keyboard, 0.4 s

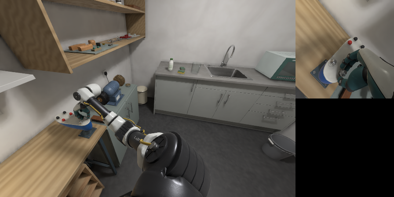R -413 511 478, 0 100 1, -100 0 -4, 22, tips 15 28 124, 24 65 125, 6 65 126, -10 40 66, -21 39 60. Base. Camera 1535, 0 60 80, 100 -1 0

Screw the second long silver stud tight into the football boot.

> a1 q29
